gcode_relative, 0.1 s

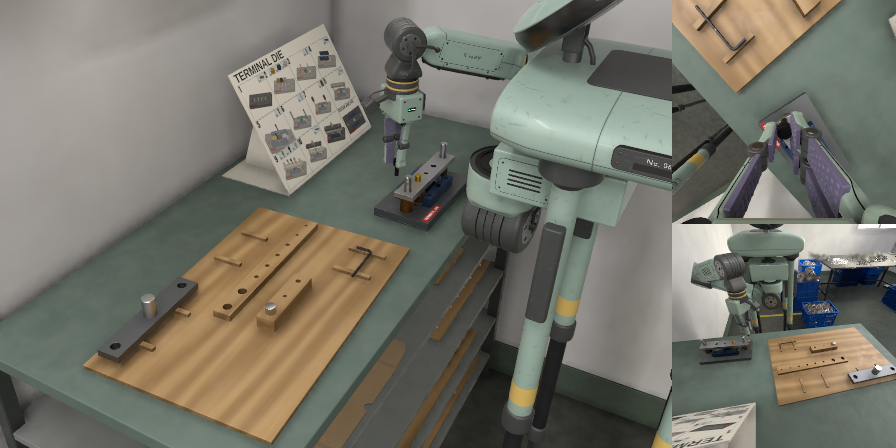R 492 -124 1013, 0 1 -100, 83 -56 -1, 15. Base. Camera -77 1091 1707, 43 -72 -54, -86 -51 1

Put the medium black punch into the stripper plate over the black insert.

G91 G1 X-2.7 Y-23.1 Z2.9 A0.1 B-0.2 C-0.7 S6.7
